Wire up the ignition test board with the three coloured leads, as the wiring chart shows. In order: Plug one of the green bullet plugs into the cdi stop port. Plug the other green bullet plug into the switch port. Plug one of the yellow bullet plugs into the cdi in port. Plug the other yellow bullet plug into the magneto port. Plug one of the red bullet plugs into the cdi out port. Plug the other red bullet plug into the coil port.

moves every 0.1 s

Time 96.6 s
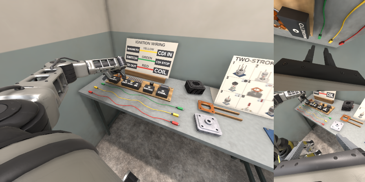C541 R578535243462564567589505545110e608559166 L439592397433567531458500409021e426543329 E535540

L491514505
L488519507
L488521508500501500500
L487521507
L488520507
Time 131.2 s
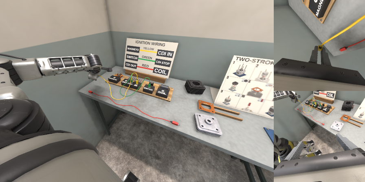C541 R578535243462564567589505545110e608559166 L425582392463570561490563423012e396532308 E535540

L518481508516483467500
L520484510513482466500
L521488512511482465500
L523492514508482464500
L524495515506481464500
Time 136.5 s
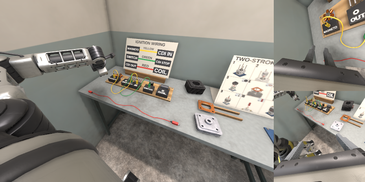C541 R578535243462564567589505545110e608559166 L439574387471572564536570438030e397532308 E535540

L479504484485514533500
L480510485482514531500
L482515485479514530500
L484518486477514528500
L487520488475513526500
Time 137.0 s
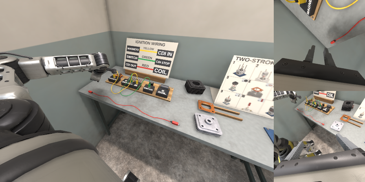C541 R578535243462564567589505545110e608559166 L429581379447569548481546413030e399533311 E535540

L488522490473512524500
L489527490473512521500e512503513
L489530489475510517500e510502511
L491528490484506510500
L492525492494503503500
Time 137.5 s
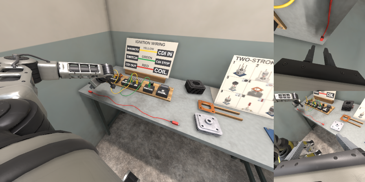C541 R578535243462564567589505545110e608559166 L424595373433567531458500409030e405535317 E535540

L494518494499501500500
L496511496
L499506498
hold
hold
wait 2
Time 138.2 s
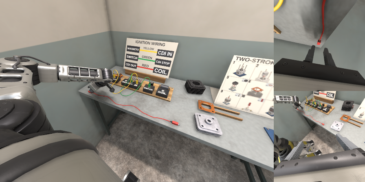C541 R578535243462564567589505545110e608559166 L422599372433567531458500409030e404536316 E535540

L494503504500500500490
L487508507
L484513509
L484514508
L487513507
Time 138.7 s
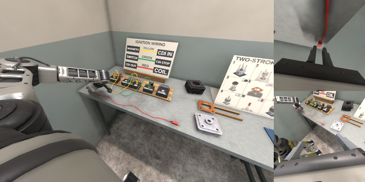C541 R578535243462564567589505545110e608559166 L416604375433567531458500409020e403536315 E535540

L490512505
L494510503
L496507502
hold
hold
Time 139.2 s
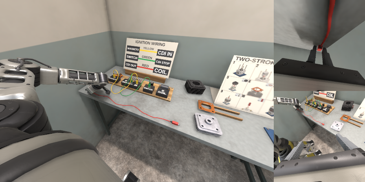C541 R578535243462564567589505545110e608559166 L413608377433567531458500409020e404537316 E535540

hold
L500500500499500500480
hold
hold
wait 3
L504488499
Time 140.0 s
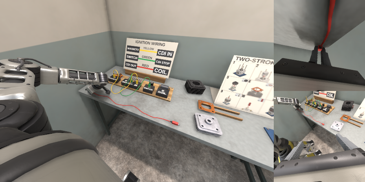C541 R578535243462564567589505545110e608559166 L413608377433568531458500409012e404537316 E535540

L508474499501499500500
L514463499506498497500
L519458498512496493500
L521459498520492487500
L520464499526489482500
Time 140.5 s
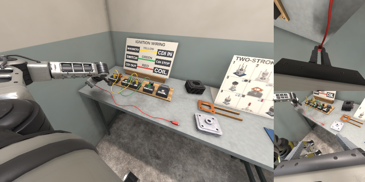C541 R578535243462564567589505545110e608559166 L420592376437568537462514409012e400534312 E535540

L522470501527488477500
L525474503526488474500
L529479506524488472500
L531483509522487470500
L533489512518487468500
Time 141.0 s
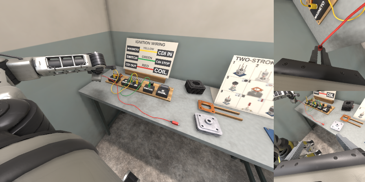C541 R578535243462564567589505545110e608559166 L435576378461570560508567426012e396532307 E535540

L534494513516487466500
L535496514513487465500
L535498514509487465500
L535499515506487464500
L535499515503486463500
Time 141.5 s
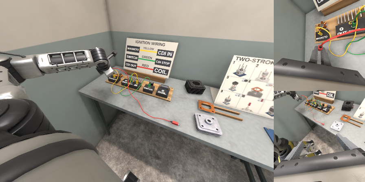C541 R578535243462564567589505545110e608559166 L452574385487572568561560448012e398532309 E535540

L536499515499486463500
L536501515497486465500
L537510518495487469500e514500516
L536520519494490476500e519501519
L526527517497495486500e519503518
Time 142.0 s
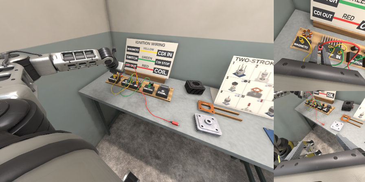C541 R578535243462564567589505545110e607559166 L471578394516574566594508468012e405533317 E535540

L515531512
L507527508
L503523505
L500514503
L500507502
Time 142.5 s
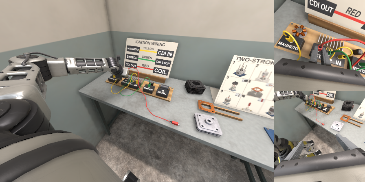C541 R578535243462564567589505545110e608559166 L478591399520573565595500470012e410535321 E535540

hold
hold
hold
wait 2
L499503500
L499506500
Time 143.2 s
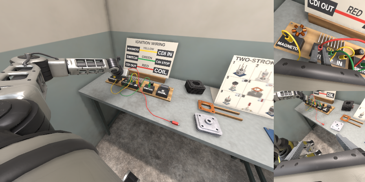C541 R578535243462564567589505545110e608559166 L477593400520573565595500470012e410536321 E535540

L500508500
L501508501
L500509500
L499512500
L499515499
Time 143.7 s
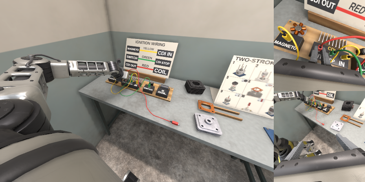C541 R578535243462564567589505545110e608559166 L478596400521572566595500470012e411537322 E535540

L499518499
L499517499
L499512499497499501500
L499506499
L499499499
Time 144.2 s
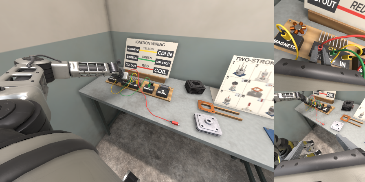C541 R578535243462564567589505545110e608559166 L478597400520572566596500471012e411537322 E535540

L499498499
hold
hold
hold
L500500500
hold
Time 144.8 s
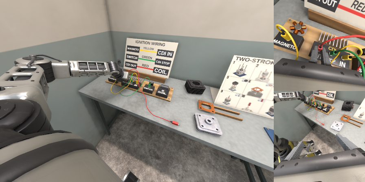C541 R578535243462564567589505545110e608559166 L478597400520573565596500471012e412537322 E535540

hold
hold
L500500499500500500518
hold
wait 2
L499499500
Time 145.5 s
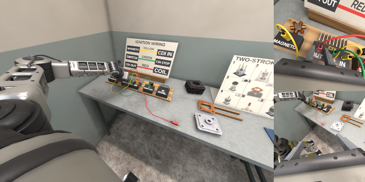C541 R578535243462564567589505545110e608559166 L478597400520573565596500471030e411537322 E535540

L497494491
L494487480
L493477469
L494468461499500499500
L500461459497498492500
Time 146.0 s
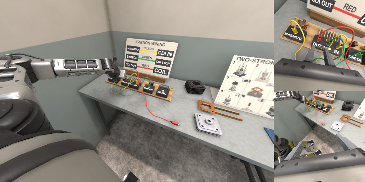C541 R578535243462564567589506545110e608559166 L475588388520573565596499471030e403534315 E535540

L508459460494495484500
L519467462489493476500
L528479462483491470500
L535490464478490469500
L539497466475489470500
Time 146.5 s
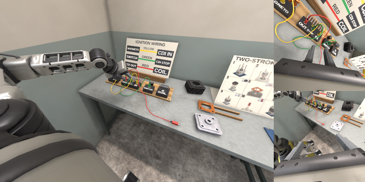C541 R578535243462564567589505545110e608559166 L488573365547573549585448494030e396531307 E535540

L541502466472489473500
L540503466469490477500
L539502467467491481500
L539502467465491484500
L539505467463490488500e520502521
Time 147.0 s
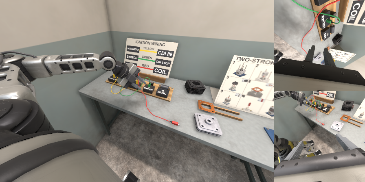C541 R578535243462564567589505545110e608559166 L509574347568571516558434547030e402533314 E535540

L538507467462490492500e524502522
L536512467462491497500
L534518468462492501500
L532525468464492505500
L530531468468493507500
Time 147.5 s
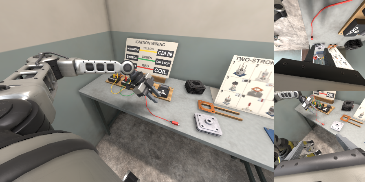C541 R578535243462564567589505545110e608559166 L526582331569570482546477586030e418537326 E535540

L527532471478495506500
L523530475488497504500e528509511
L519525479e521508507
L515519484e515508504
L510513489500500500500e511504503
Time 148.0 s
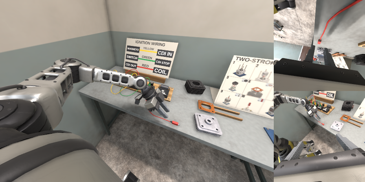C541 R578535243462564567589505545110e608559166 L538598318565569469542500591030e432543331 E535540

L506508494e507503502
L503503498
L500501499
hold
hold
hold
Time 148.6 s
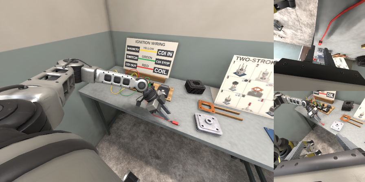C541 R578534243462564567589505545110e608558166 L540599317565569469542500591030e433543332 E535540

L507505497500500500490
L514509495
L518513493
L518514493
L515514495
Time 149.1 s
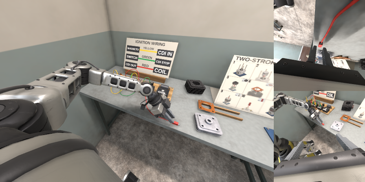C541 R578534243462564567589505545110e608558166 L546604314565569469542500591020e441546333 E535540

L510513496
L506510497
L504506498
L502503500
hold
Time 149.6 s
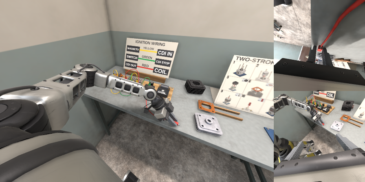C541 R578534243462564567589505545110e608558166 L550608313565569469542500591020e445549333 E535540

L500500500
L500500500501500500480
hold
L500500500500500500500
hold
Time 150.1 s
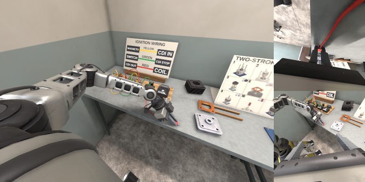C541 R578534243462564567589505545110e608558166 L550608313565569470542499591012e445549333 E535540

hold
hold
L499487502
L497472505501500500500
L494460508509503497500e488477502
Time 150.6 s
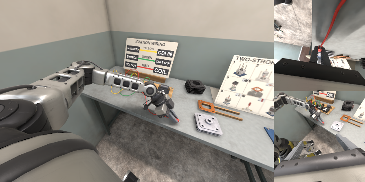C541 R578534243462564567589506545110e608558166 L549603314566569470542499591012e443546334 E535540

L492457510518507493500e484473501
L493459512527510492500
L493465513534512493500
L494469516538513495500
L494473521538514497500
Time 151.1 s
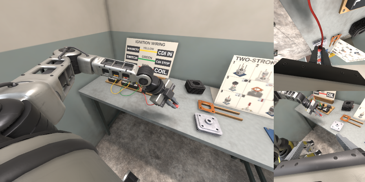C541 R578534243462564567589505545110e608558166 L545582321571571494555451567012e436534334 E535540

L495478526538514501500
L496484530538514505500
L497490533538514509500e507483501
L497494535537513513500
L498496536535513516500
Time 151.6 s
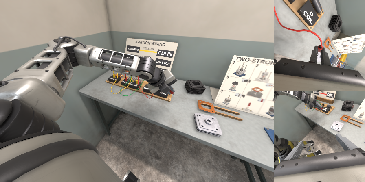C541 R578535243462564567589505545110e608559166 L543575339564571530575434499012e437526334 E535540

L498498536533514519500
L498499536531514522500e519483502
L498501535529514525500e523481501
L499506537526514527500e526485501
L500514538522513526500e527492501
